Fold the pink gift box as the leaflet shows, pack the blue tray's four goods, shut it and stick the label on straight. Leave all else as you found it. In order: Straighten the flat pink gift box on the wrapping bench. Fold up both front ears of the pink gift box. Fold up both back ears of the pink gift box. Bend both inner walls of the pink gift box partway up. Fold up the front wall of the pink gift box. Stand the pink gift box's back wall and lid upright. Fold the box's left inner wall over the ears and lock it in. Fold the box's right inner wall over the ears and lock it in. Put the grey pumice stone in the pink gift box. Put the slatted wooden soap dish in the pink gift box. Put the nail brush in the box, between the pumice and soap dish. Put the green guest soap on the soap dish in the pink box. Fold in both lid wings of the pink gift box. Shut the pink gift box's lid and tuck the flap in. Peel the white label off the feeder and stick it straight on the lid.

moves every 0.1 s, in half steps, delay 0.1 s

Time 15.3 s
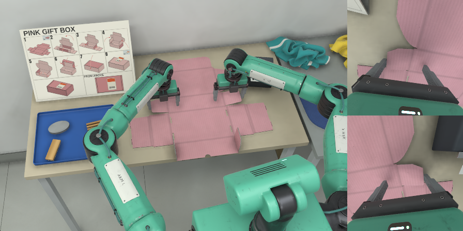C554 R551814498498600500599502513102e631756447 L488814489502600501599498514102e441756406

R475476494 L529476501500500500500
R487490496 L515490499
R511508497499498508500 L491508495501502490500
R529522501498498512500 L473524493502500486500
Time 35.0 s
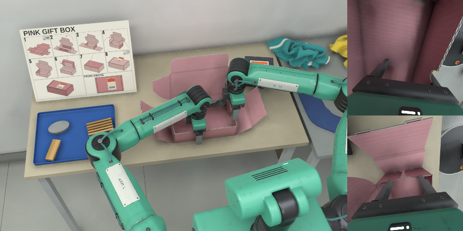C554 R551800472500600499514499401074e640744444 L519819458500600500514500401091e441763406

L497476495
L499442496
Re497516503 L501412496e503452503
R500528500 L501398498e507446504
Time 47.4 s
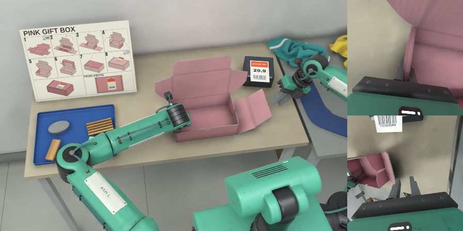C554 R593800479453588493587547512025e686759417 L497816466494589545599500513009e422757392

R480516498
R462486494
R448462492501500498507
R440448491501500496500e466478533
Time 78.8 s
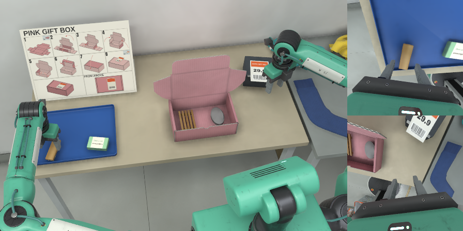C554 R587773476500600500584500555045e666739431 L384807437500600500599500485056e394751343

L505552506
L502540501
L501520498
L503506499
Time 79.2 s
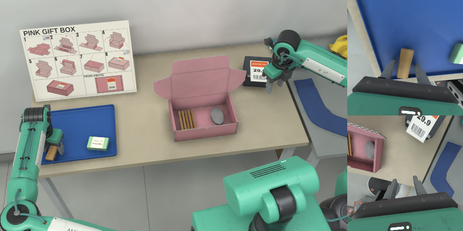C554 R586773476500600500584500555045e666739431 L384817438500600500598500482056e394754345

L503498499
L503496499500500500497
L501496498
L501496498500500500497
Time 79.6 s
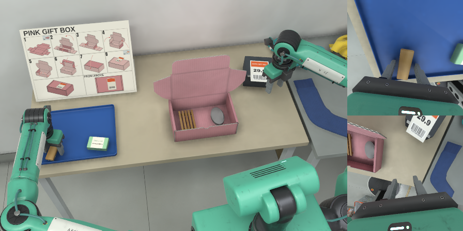C554 R587773476500600500584500555045e666739431 L384817438500600500598500482053e394755345

hold
L503498499500500500497
hold
L503498499500500500497
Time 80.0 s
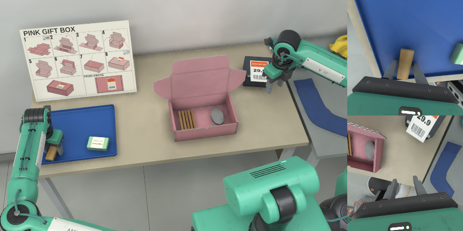C554 R587773476500600500584500555045e666739431 L384817438500600500598500482047e394755345

hold
L501496498500500500497
hold
L503498499502500501497
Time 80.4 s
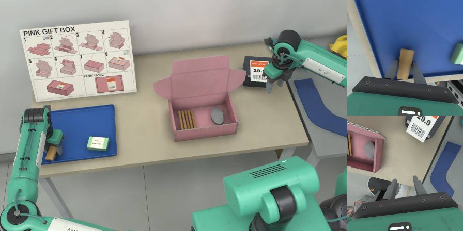C554 R587773476500600500584500555045e666739431 L384817438500600500598500482041e394755345

L503498499
L501498498500500500497
hold
L503498499500500500497
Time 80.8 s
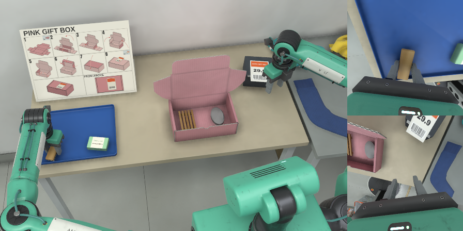C554 R587773476500600500584500555045e666739431 L384817438500600500598500482035e394755344

hold
L501496498500500500497
L501496498
L503496499500502500497
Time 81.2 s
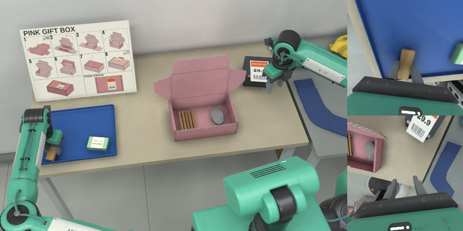C554 R587773476500600500584500555045e666739431 L384817438500600500598500482032e394755344

hold
hold
hold
L506442500
L520390502500498500500e503468509
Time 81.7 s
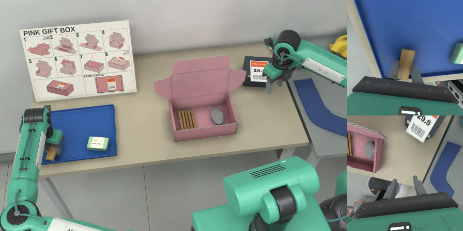C554 R586773476500600500584500555045e666739431 L384817438501600500598500481031e394755344

L559386512502496501500e506462514
L598422521500494500500e510470528
L624458527500492500500e513480540
L635478530500490500500e515486545
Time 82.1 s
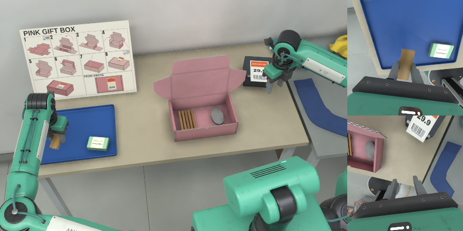C554 R587773476500600500584500555045e667738431 L395797440500600501599500484031e395748346

L639486531500488500500e520486555
L640486529500488500500
L640488529500490500500
L637488531501490498500
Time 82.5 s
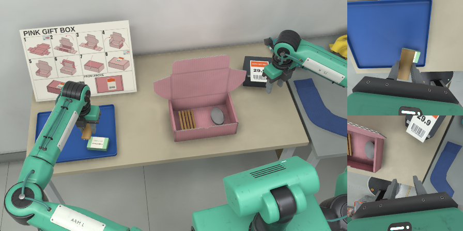C554 R587773476500600500584500555045e666739431 L424794447499600500600501492031e399745356

L637488531501490498500e541484576
L636488528501488498500e547480578
L638488529500488500500e554480580
L637490531501490498500e562484583
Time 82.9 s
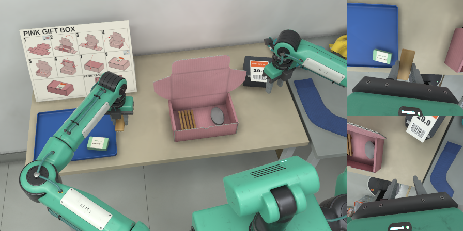C554 R587773476500600500584500555045e666738431 L453792453500600500600500500031e407742371

L637494531501490498500
L636496533501490498500
L635500532500490500500
L635502532500490500500e592494580
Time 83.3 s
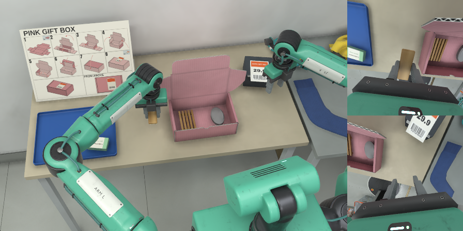C554 R587773476500600500584500555045e666738431 L482791460500600500600500508031e421739388

L635502532503492499500e597492573
L634504534503494499500e602496568
L630514535e606508563
L616522537e606516557
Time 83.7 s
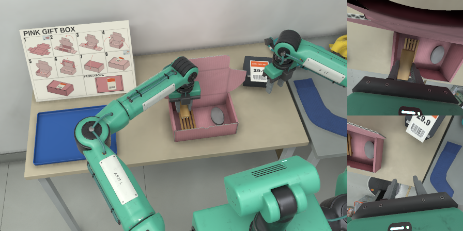C554 R587773476500600500584500555045e667738431 L510792467500600500599500514031e441737404

L572518523e569514534
L525506508
hold
hold
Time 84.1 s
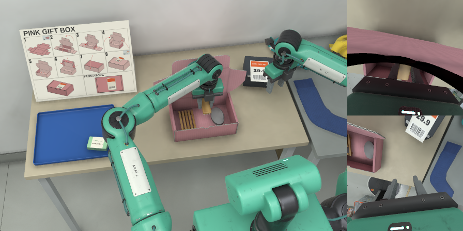C554 R587773477500600500584500555045e666738431 L527795472500600500599500514031e456739411

hold
hold
L497498497
L495498496
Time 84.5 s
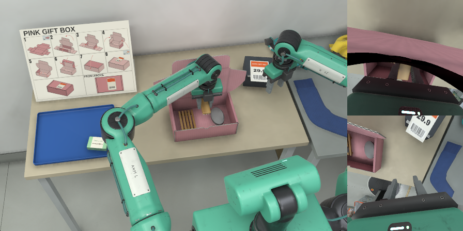C554 R587773477500600500584500555045e667738431 L527795472500600500599500514031e455739411

hold
hold
hold
L499536497
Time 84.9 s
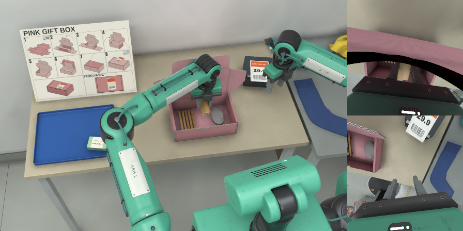C554 R587773476500600500584500555045e667738431 L526795472500600500599500514031e455739411

L499574497
L499592497
L499582497e506540508
L499560496
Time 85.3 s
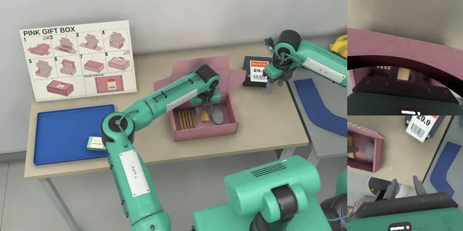C554 R587773477500600500584500555045e667738431 L526810472500600500599500514031e454746412

L499538497
L499518497
hold
hold
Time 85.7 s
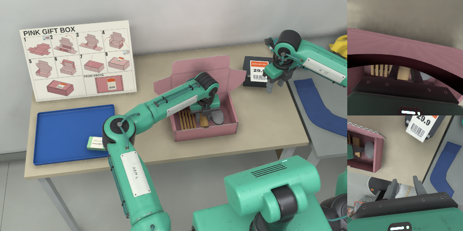C554 R587773476500600500584500555045e667738431 L526818472500600500599500514031e454750412

L499498497500500500508
hold
hold
hold
L499468497
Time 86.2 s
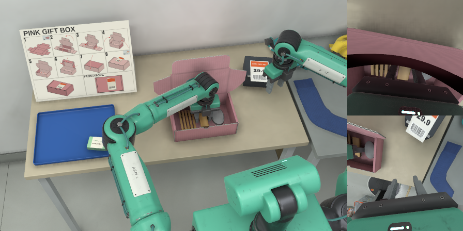C554 R587773477500600500584500555045e667738431 L526818472500600500599500514039e454750412

L499412497
L485376495e491440489
L460376487e473438479
L423408478500490500503e444456465
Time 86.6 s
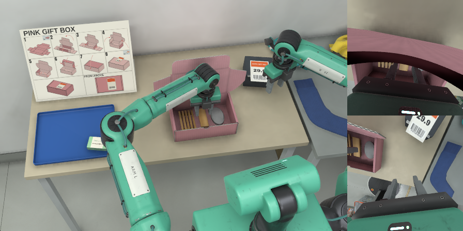C554 R587773477500600500584500555045e667738431 L525803472500600500599500514039e453743411

L391454468500474500500e416482453
L369488463498458499506e403496442
L363498461498448499500e402500433
L364502459500444500507e407504429
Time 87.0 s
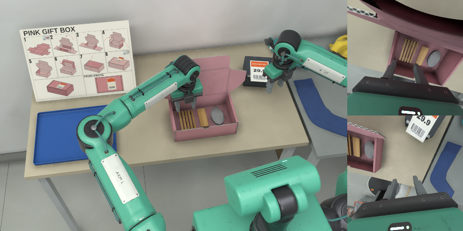C554 R587773477500600500584500555045e666738431 L505791466500600500595500531048e437737401

L366502460500444500500e415506425
L367504462500444500507e425506426
L368508460500444500500e430510423
L368512460500444500507e436514423
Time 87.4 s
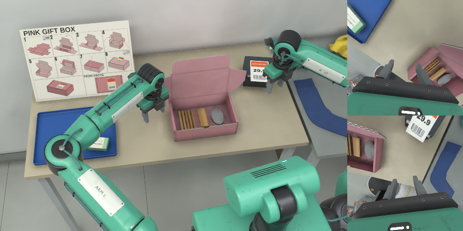C554 R587773476500600500584500555045e667739431 L476792458500600501575499567062e418737384

L366516460498442499500e443518423
L368520460497442501500e450520425
L368522460499444502500e456518425
L380536462499450502500e464522434
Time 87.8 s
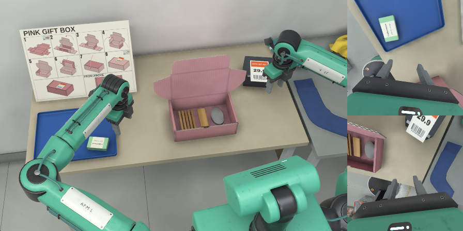C554 R587773476500600500584500555045e667738431 L448795450500600500540500591069e405741367

L395560467500458500500e471530445
L428558477500472500500
L466532489
hold
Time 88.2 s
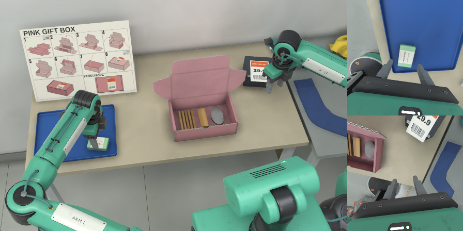C554 R587773476500600500584500555045e667739431 L426806444501600500511500599069e398746354

hold
hold
hold
hold
L503496499
